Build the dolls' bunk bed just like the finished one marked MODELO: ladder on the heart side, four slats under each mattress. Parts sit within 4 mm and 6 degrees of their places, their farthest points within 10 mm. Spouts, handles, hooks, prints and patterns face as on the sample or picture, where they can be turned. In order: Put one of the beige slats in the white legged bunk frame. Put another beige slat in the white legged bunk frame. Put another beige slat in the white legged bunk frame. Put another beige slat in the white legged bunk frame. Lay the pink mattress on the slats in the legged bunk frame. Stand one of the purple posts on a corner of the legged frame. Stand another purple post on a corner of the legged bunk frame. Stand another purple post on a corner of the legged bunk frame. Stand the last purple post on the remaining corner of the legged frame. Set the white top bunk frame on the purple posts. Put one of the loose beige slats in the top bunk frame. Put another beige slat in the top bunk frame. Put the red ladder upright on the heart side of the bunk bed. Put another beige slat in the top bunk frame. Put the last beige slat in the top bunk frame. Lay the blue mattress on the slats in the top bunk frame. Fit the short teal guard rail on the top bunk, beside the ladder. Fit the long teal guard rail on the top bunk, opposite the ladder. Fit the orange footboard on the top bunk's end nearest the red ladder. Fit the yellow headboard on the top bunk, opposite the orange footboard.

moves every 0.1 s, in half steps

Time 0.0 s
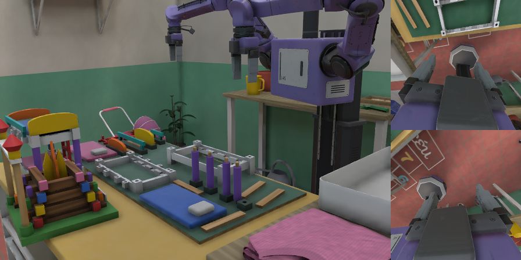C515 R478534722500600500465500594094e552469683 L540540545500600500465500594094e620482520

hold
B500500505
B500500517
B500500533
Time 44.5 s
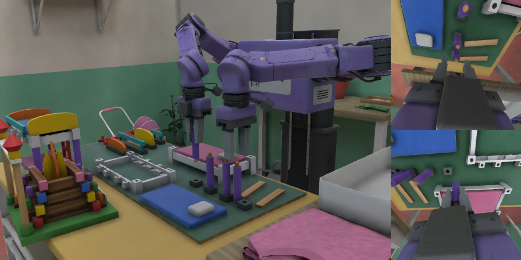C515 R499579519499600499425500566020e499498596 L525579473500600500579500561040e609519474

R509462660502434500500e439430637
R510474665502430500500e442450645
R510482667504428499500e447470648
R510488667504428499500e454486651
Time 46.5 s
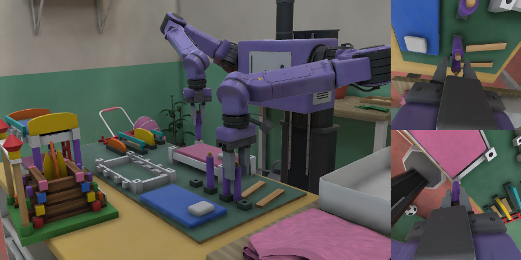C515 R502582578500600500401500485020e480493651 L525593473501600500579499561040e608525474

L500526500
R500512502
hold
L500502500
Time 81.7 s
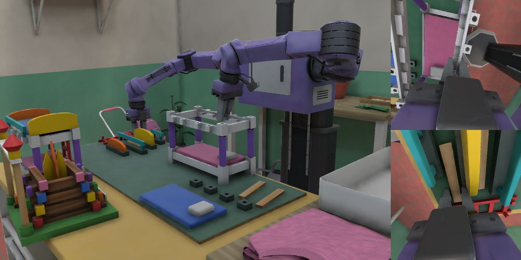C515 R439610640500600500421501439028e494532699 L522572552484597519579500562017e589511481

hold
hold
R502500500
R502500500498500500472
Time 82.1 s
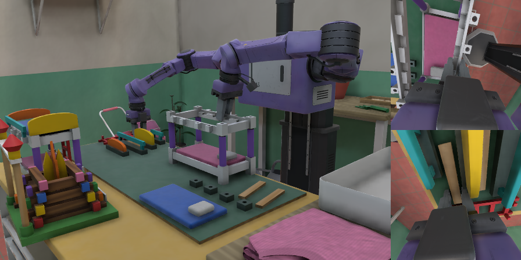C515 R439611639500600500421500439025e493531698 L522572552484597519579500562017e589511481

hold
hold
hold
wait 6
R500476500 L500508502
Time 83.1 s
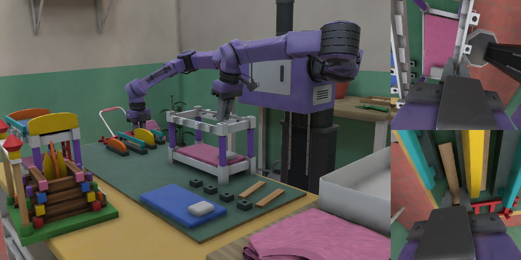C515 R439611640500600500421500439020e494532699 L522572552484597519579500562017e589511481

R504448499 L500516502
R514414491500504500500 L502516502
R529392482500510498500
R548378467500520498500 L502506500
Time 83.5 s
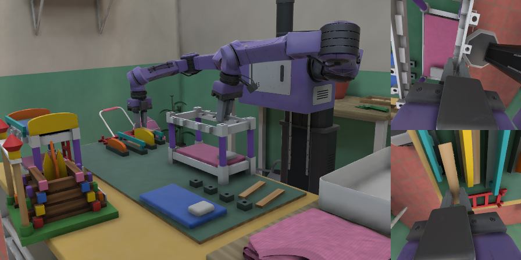C515 R442596638500600499419499442020e497535701 L522573553484597519578501562017e589511481

R566376456500528498500 L502502500502500498516
R582386442500534498500
R592396432499538496500
R600408422499542496500
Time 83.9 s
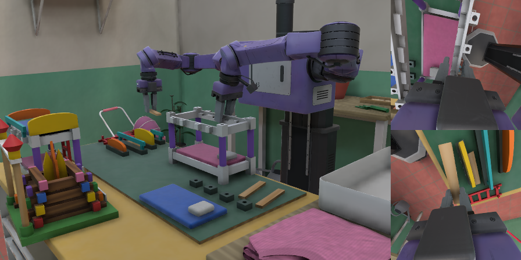C515 R456577628500600498409499459020e497535701 L522573553484597520578500562033e589511481

R605418417497546496500
R610428410497550496500
R609436404495550497500 L500494500
R610444398495552497500 L500474500
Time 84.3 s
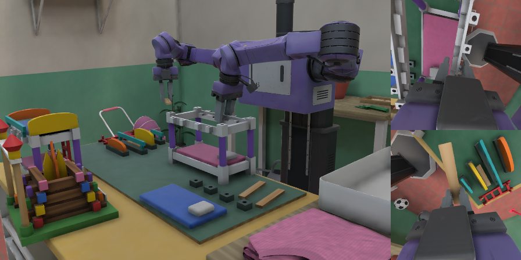C515 R474564612499600497401499487020e492524696 L522573553485597520578500562033e589511481

R606450392495552497500 L501446496498498500500e509478502
R605458386495554497500 L507420474498484498500
R602464383496554499500 L517410445495464497500
R599470377496556499500e485380377 L531434402494436493500
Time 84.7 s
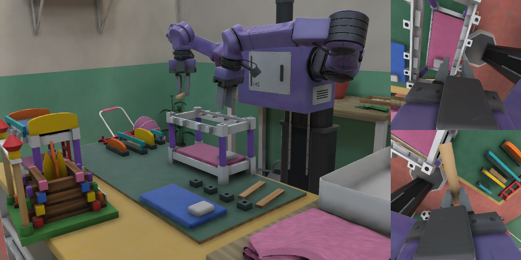C515 R491557593498600495402499519020e486503682 L524560547483597516570500572033e593505482

R596476374494556499500 L544468368494414491500
R594484370494556499500 L552502348495398487500e610496481
R588488365494554499500 L553522342495394485500e603512483
R584494364494554499500 L553540344497394484500e591522487
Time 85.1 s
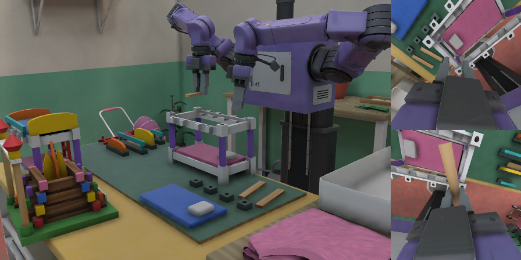C515 R507554571495600494413499550020e487484657 L533559522485599504518499598033e612502479

R579502361494554499500 L554554348499396484500e582532489
R574522364496552501500 L553568354501400485500e570538492
R565542372496548501500 L551582363503404485500e558544492
R547560402496536501500 L547600372503412487500
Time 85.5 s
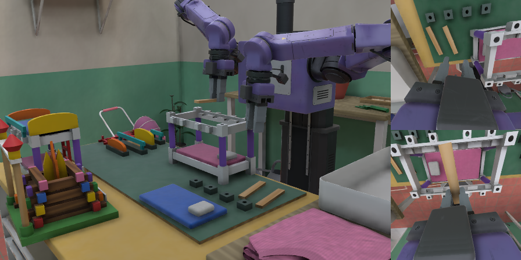C515 R519558548492600495432499574020e497475629 L542571497493600499460498591033e625509477

R528566439496524501500 L542614385504420489500
R513550473 L534628407502434491500
L526638427503446493500
R502510498 L519630453501466496500e492538491
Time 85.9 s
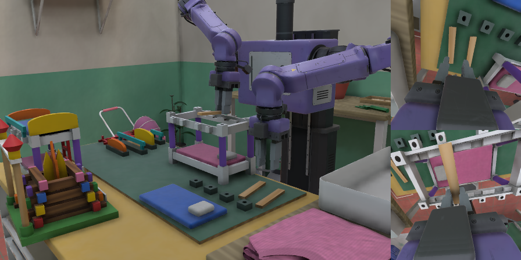C515 R522565543492599494438500578020e501476619 L547593481499600500428499569033e629516476

L512610471500480498500e488532492
L506570489e487526495
L501536496e493512497
L500510500500500500500
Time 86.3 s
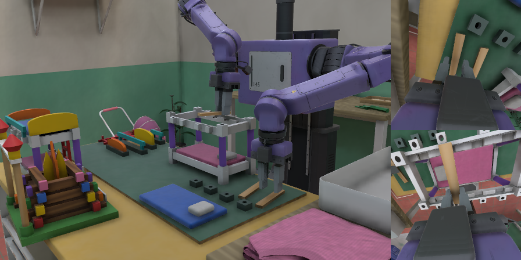C515 R522566542492599494438500578020e501476618 L548605478500600500424500565033e627521475

hold
hold
R498502500 L500516500
R498506500 L500528500
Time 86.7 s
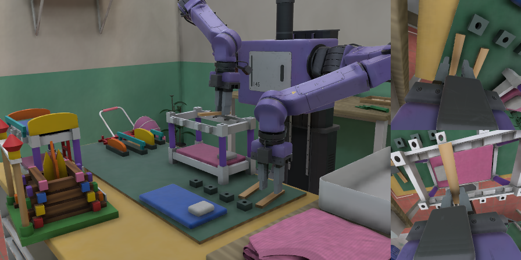C515 R522566543492599494438500578020e501476618 L548606478500600500424500565033e627521475

R498514502500500498500 L500536500
R498520502 L500534500
R503518504 L500524500
R505516505e495508495 L500512500500500500467
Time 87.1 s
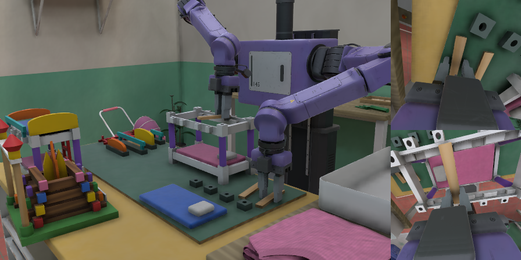C515 R521569543493600494438501578020e500477618 L548611478500600500424500565033e625522474

R507514505504500497500 L500502500
R505514503507500493500
R502514502510500488500
R500512500511500485500
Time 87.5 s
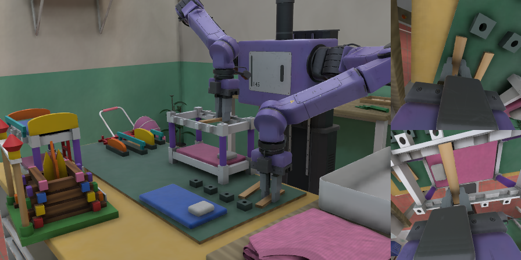C515 R522571543497600497438500578020e498479616 L548611478500600500424500565020e625522474

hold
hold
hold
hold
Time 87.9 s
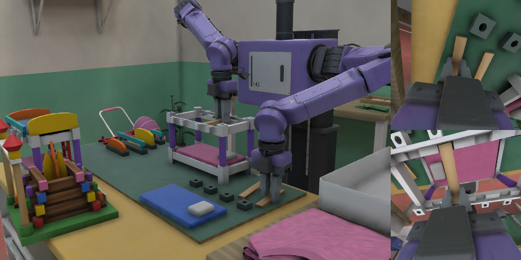C515 R522572543500600500438500578020e497481615 L548611478500600500424500565020e625522474

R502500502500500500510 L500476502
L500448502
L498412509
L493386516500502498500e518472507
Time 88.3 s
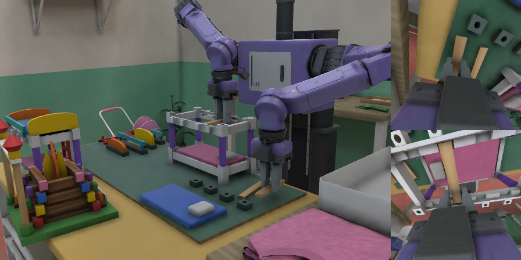C515 R522572543501600500438500578030e497481615 L548601479499600500424499565020e627520475

L486368531502504498500
R498496500 L479362545504506497500
R498474500 L470364561503508495500
R493452506 L463372577503508495500e455436511
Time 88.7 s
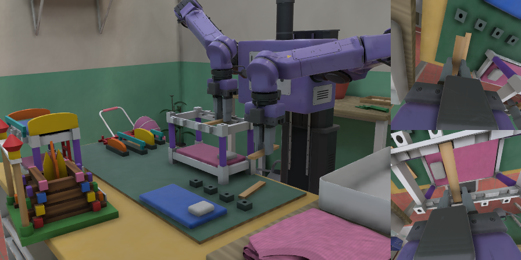C515 R522570543501600500438500578030e497481616 L544578487501600501426500568020e627512476

R466440525496500503500 L456384593505510495500
R435444552495500507540e479482586 L449398607505512495500
R404462579492500512540e466490613 L443416618505514495500
R387482595491500514540e464502630 L437436629505514495500
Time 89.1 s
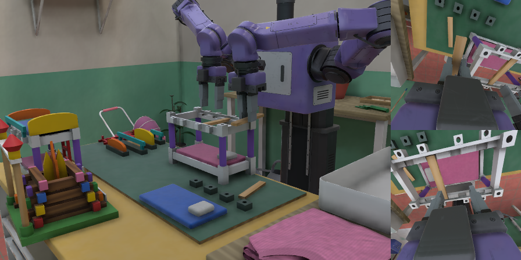C515 R511561552496600496438500578071e494478628 L535561505504600503431500573020e615500480

R381500604489502515516e465512638 L436464634507516493500
R383510608489500515500e470526643 L439490627507514494500
R388518611491500514500e475540646 L455526597505510497500
R391522613491500516500e484556648 L472550561504506499500
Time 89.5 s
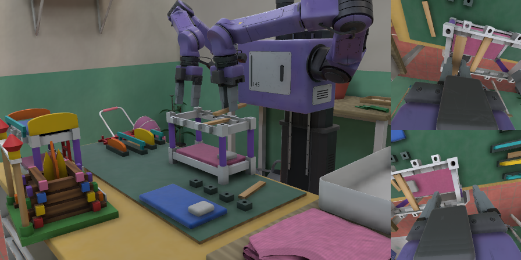C515 R490562571488599489438501578078e489481653 L525560525508600506437501578020e598493486

R395526616491502516500e490574651 L487546527
R398528617491502516500e500596655
R402532618489500517500e506640656
R407536621489500517500e520690653
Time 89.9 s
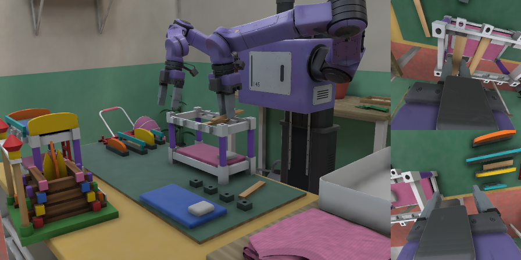C515 R472567591479596482438501579078e488498681 L524565527508599507438499578020e594495486

R411540623491500516500e539728637 L500500500
R411544625491502516500e571734608
R414546626491502516500e602722579
R417548632493504516500e621694552
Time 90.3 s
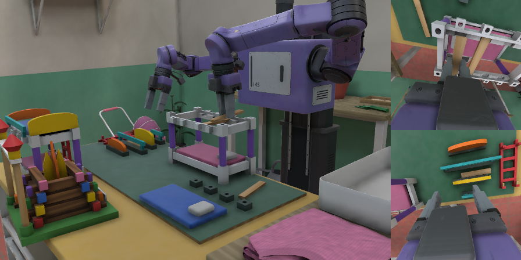C515 R457574612471592475438502578078e498538702 L524565527508599507438500578020e594495486

R422552635493502516500
R426556634493502514500
R430560635493502514500e619616492
R435564632493502514500e606584488
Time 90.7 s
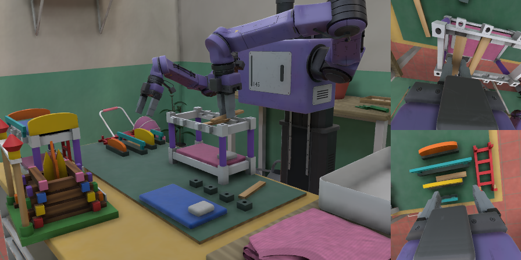C515 R444583635463588470438501579078e519564705 L524565527508599506438500578020e594495486

R441572629493502514500e593540503
R446578622493502514500e576496521
R458578601494502511500e557472529
R470570572498502509500e536466525
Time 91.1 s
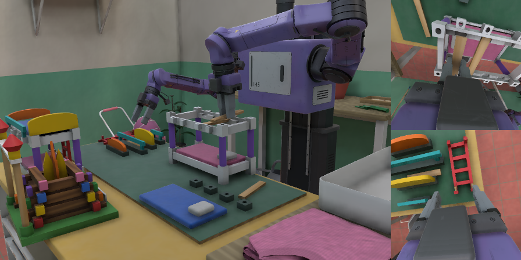C515 R436596654458584465438501579078e533567706 L524565527508599506438500578020e594495486

R484548540499502506500e520476516
R493524518
hold
hold
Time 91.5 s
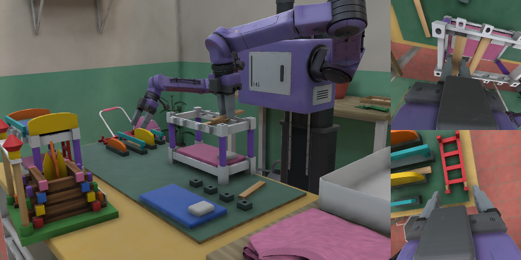C515 R434601657456583466439500579078e536564708 L524565527508599506438500578020e594495486

hold
R500520500e499490504 L500510498
R500538500e498482509 L497522496
R500546500 L495524495
R500538500 L493520495
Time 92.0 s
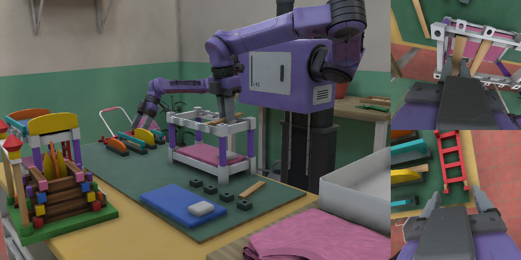C515 R434606657456583466439500579078e536562709 L524567527508599506438500578020e593496486

R500524500 L495516495496500503500
R500512502500500500460 L497516496493500507500
R500502500500500500460 L500518498490500512500
R500500500500500500460 L500516500491500514500
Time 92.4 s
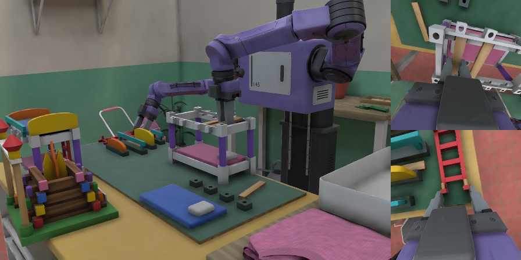C515 R434609657456583466439500579064e536563709 L523570526504600503438500578020e593496486

R500500500500500500490 L500512500
R500500500500500500490
R500500500500500500490
hold
hold
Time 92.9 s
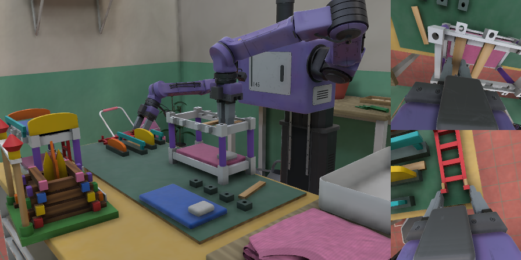C515 R434609657456583466439500579064e536562709 L523572526500600501438500578020e594496485

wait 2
R500474500 L502500500498500500510
R502446500
R507408494504500497500e488474511
R518382486505500493500e478464513
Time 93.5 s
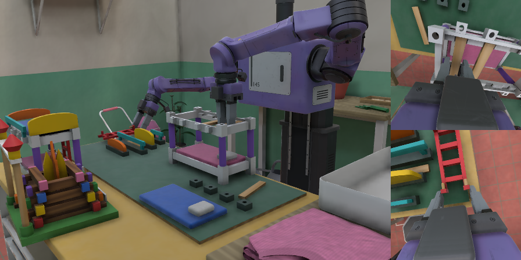C515 R435601657456583466439500579064e535560710 L523572526500600500438500578030e594496485

R535368472511500485500e464448516 L500500500
R557368460516500478500e455432518 L500496500
R581378446523498471500e442422514 L500474500
R600390439525498464500 L505448497
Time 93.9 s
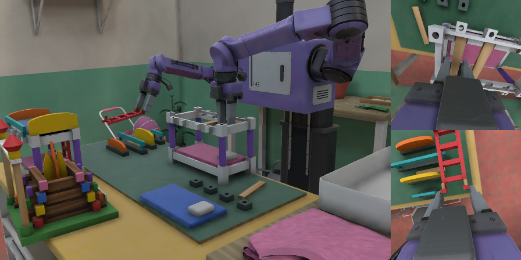C515 R443579651465590474439500580064e529550713 L524571526500600500438500578030e594496486

R615406435531498461500 L528420488500496500500e549476498
R625416435532500459500 L557414472500490500505
R635428433534500456500 L584448442500484500500
R641434432535500454500 L595498415502478500500e622532467
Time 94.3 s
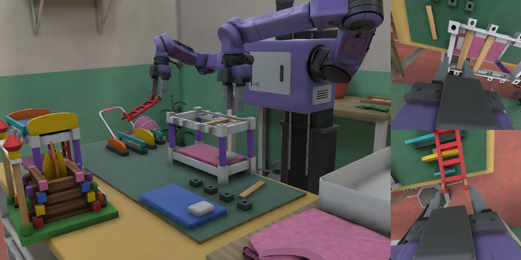C515 R464564641488599491439500580064e515535712 L531558522499600499434500575035e606492485

R644444427535498452500 L577554396502476500500e603560462
R643450423537498451500 L545594391502476498500e568570465
R641456420537498450500 L514622399500480498500e529570472
R636460415538498449500 L496638413500484498500e501566475
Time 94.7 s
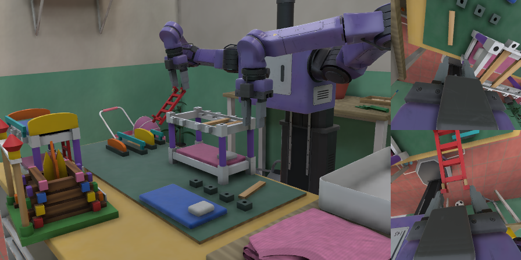C515 R489554628516598513439500579064e495527699 L541570504500600501425499566035e620503478

R627464404538500447500e384460356 L488648431498488498500e481560479
R621466393540500447500 L487652446498492500500e470560482
R604470380540502449500 L491638465498496500500
R589476369540502449500 L496614480
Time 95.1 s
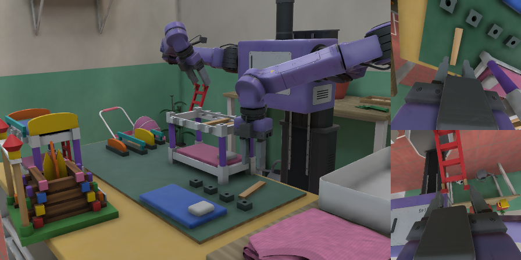C515 R510549610544583535438500579064e476520673 L539595494501600500421500561035e616513475

R565486358537502451500e456498309 L498572492
R545496352535502452500e477512311
R524512350532502457500e496522323
R509530357529502461500
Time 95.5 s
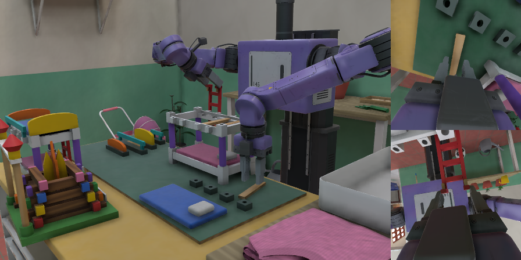C515 R518547585564558551438500579064e471520640 L538604493500600500421500561035e613516475

R499552388519502474500e519520376
R495562426511502483500e518516419
R497548464e510512461 L500500502
R498524488502500498500e505510483
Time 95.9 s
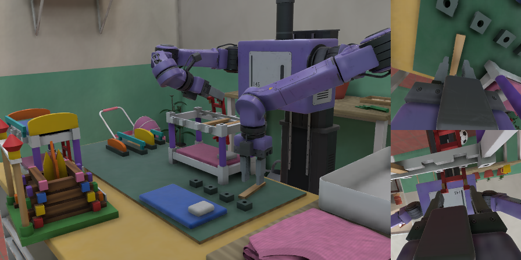C515 R518556570571544555439500579064e474523623 L539605493500600500421500561035e613516475

Re501504496
hold
hold
R498510498495502507500 L500516500
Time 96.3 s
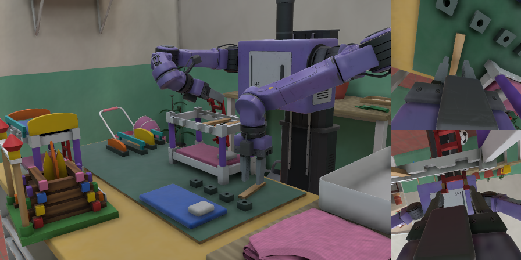C515 R518557569571544555438500579064e474524622 L539604493500600500421500561035e613516475

R495518497490502512500 L500528500
R493522497489500515500 L500536500
R495518497490500512500 L500534500
R500518498494500509500 L500524500
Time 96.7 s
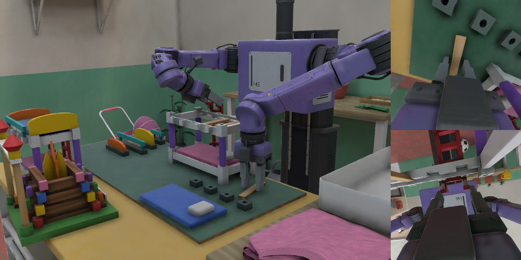C515 R517560569568552552439500579064e473525623 L538610493500600500421500561035e611518474

R502518500495500507500 L500512500500500500465
R500520502 L500502500
R500518502498500502500
hold
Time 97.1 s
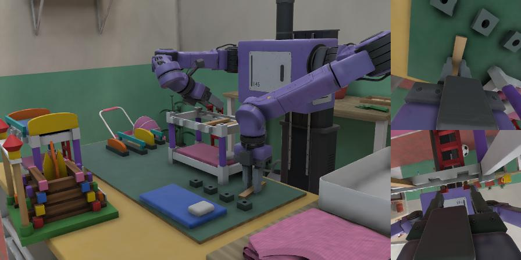C515 R517563569566555551439500579064e473527624 L539611493500600500421500561020e611518474

R500506500 L500500500
hold
hold
hold
R500504500
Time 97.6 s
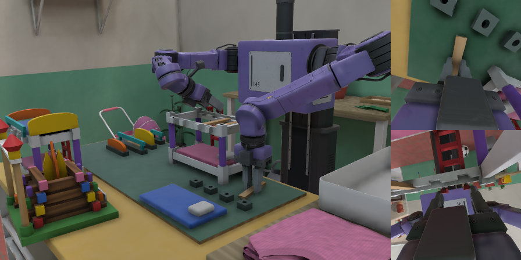C515 R517564569566555551439500579064e473527624 L539611493500600500421500561020e611518474

R500508500e500516498
R500508500e500514500
R500504500500500500512 L500496500
L500478500
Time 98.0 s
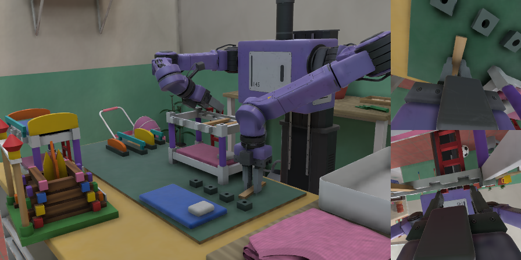C515 R517565569566555551439500579077e473529624 L539611493500600500421500561020e611518474

L500452500e518490500
L498418502
L499390504
L496368509
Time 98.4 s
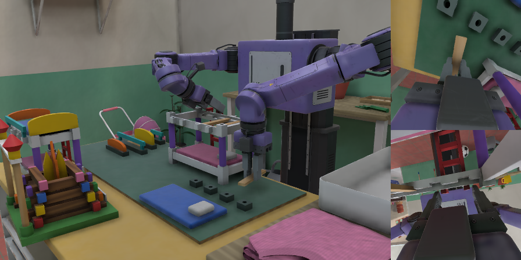C515 R517565569566555551439500579076e473529624 L538599493500600500421500561020e615514475

R500496502 L493356514e519446514
R500476500 L488352521502502498500e510446516
R496452503498498500500 L483352528502504498500
R475432515493486507500 L476360544504506497500
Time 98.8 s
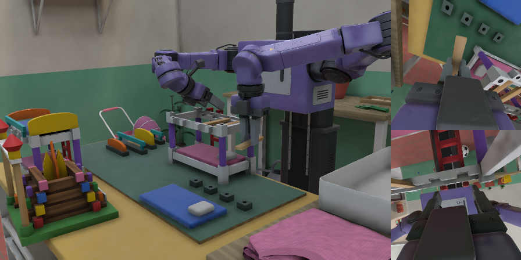C515 R517562569566555551438500579076e473526624 L536574496500600500421500562020e617505478

R448430535486472513460e511390516 L467372560504508497500
R408456560478450521460e517376531 L451410588504512497500e435442532
R377486577469434527460e515392554 L437452611505514495500e409454535
R359514587461424527464e506432578 L428484627505516495500e392466541
